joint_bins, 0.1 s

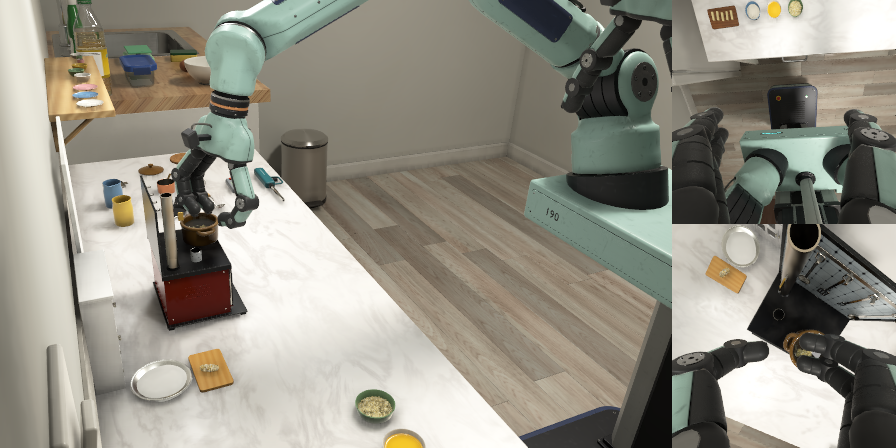R joints -5 51 -24 67 -11 57 34, 776 -336 164, 21 4 -98, 46 -88 7, 34, tips 0 -29 159, 15 27 160, -15 27 160. L joints -39 4 2 114 -42 89 110, 362 70 415, 0 0 -100, 0 -100 0, 152, tips 0 92 177, 15 -91 178, -15 -91 178. Torso joints 533. Camera 966 552 613, -38 -81 -45, -91 41 4

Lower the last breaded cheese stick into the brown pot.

126 124 133 139 127 120 120 57 128 128 128 128 128 128 128 128 128 128 128 128 128 128 128 128 255 128 128 128 128 128 128 128 128 128 128
